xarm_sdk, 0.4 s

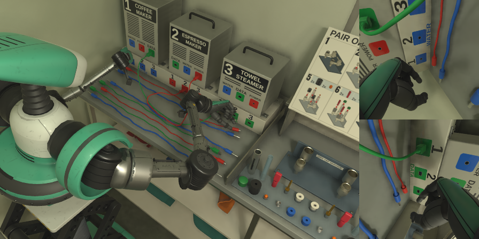R 616 -299 67, 7 -82 -56, 98 15 -10, 13, tips 15 27 124, 15 67 125, 6 44 74, -10 40 66, -21 39 59. L 614 346 79, 4 83 -55, -99 11 10, 13, tips 15 -28 124, 15 -67 125, 6 -44 74, -10 -40 66, -22 -39 60. Base. Camera -243 -651 983, 58 41 -71, 61 -79 4
right.set_servo_cartesian([616.0, -298.6, 67.5, -169.8, 55.1, 107.4])
right.set_gripper_position(113)
right.move_thumb(15.0, 27.4, 124.3)
right.move_index(14.8, 66.6, 125.1)
right.move_middle(6.2, 43.7, 73.7)
right.move_ring(-9.6, 40.2, 65.7)
right.move_little(-21.1, 39.0, 59.3)
left.set_servo_cartesian([614.5, 345.8, 79.4, 169.7, 56.1, -104.9])
left.set_gripper_position(111)
left.move_thumb(15.1, -27.7, 124.0)
left.move_index(15.3, -66.6, 125.3)
left.move_middle(5.8, -43.9, 74.3)
left.move_ring(-9.9, -40.2, 66.0)
left.move_little(-21.5, -38.7, 60.0)
base.move(0.0, 0.0, 0.0)

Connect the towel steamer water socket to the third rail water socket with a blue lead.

right.set_servo_cartesian([627.3, -298.5, 38.0, -179.3, 50.1, 92.0])
right.set_gripper_position(115)
right.move_thumb(14.9, 27.5, 124.3)
right.move_index(14.8, 66.8, 125.0)
right.move_middle(5.7, 43.3, 74.5)
right.move_ring(-9.6, 40.6, 66.1)
right.move_little(-21.3, 39.5, 59.0)
left.set_servo_cartesian([629.8, 346.7, 41.0, 179.9, 50.9, -90.6])
left.move_thumb(15.3, -27.7, 123.9)
left.move_index(15.3, -66.7, 125.1)
left.move_middle(5.7, -44.0, 74.5)
left.move_ring(-9.9, -39.7, 65.7)
left.move_little(-21.3, -38.6, 60.0)
